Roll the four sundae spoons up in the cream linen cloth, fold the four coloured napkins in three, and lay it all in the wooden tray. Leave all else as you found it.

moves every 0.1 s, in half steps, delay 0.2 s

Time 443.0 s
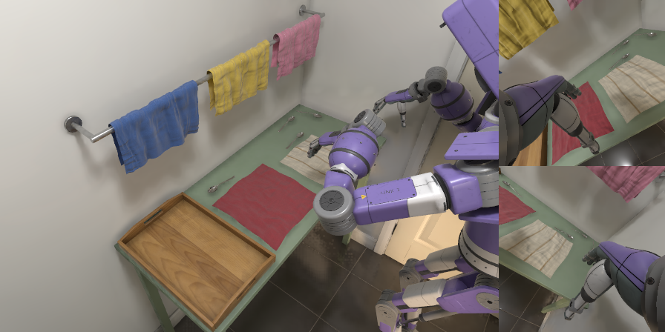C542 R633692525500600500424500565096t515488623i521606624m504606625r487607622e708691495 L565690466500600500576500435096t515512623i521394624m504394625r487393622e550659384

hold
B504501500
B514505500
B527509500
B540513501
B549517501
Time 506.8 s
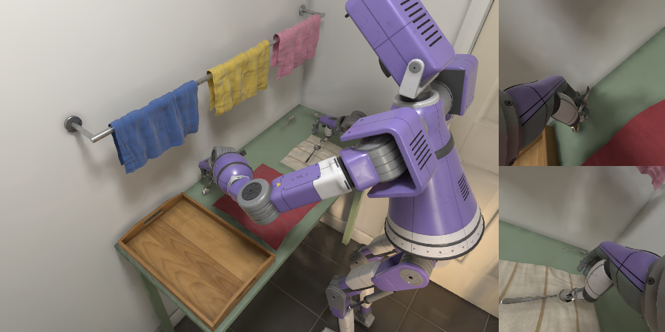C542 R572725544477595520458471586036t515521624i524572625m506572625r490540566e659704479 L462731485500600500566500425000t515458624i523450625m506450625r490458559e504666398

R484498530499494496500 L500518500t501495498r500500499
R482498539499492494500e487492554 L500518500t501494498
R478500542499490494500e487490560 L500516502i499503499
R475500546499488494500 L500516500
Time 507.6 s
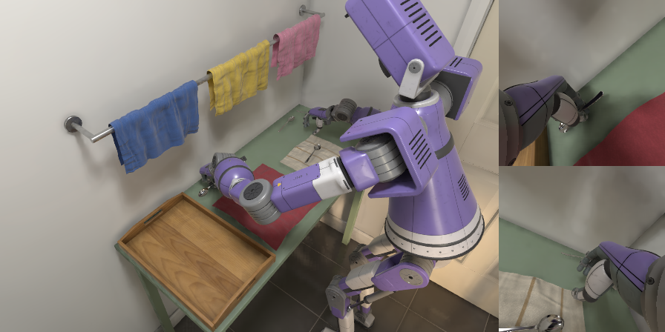C542 R565725559482597516445476580036t515521624i524572625m506572625r490540566e654701498 L462738485500600500566500425000t515458623i523450625m506450625r490458557e506668400

hold
hold
Lr500499499
hold
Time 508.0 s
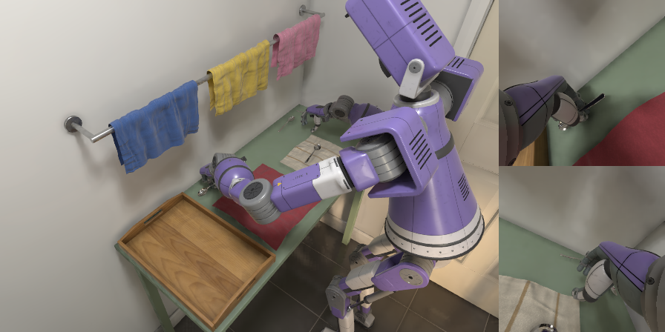C542 R563725561482597516443477579036t515521624i524572625m506572625r490540566e652700502 L462738485500600500566500425000t515458624i524450625m506450625r490458556e506668400

R494502511502496498500t500498500i500502500m500502500 Lt501496498i499501499m500500499r500500501
R486502530501492496500 Lt500507500i500491501m501490501r500502504
R479500545499490494500 Lt500520501i501479501m501481501r500500506
R478498550498488492500 Lt500523502i501480501m500478501r500502508
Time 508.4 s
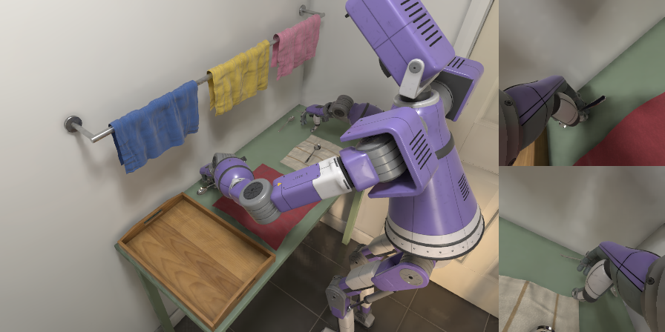C542 R563725563483597516441477578038t515520624i524573625m506573625r490540566e652700503 L462738485500600500566500425000t515458623i524450625m506449625r490457556e506668400

R478498548498488492500 L500498500t500517500i499485499r500502507
R478498548499488494500 L500496500t500508500i499492499
R480500551499488494500 L500492498
R481502553497488497500 L498488498m500499500
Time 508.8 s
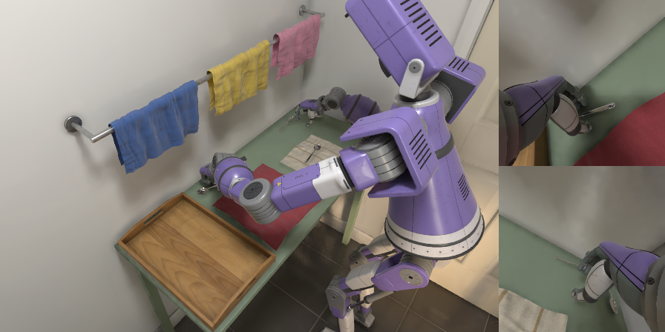C542 R558725573487598513434482573040t515519624i524574625m506574625r490540566e646695513 L462738485500600500566500425038t515480624i524428626m506426626r490460566e506668400

R481504553495488497500 L493486495
R483508553497488497500 L487488488
R483512553497488497500 L482490483
R482514551497488497500 L479494480
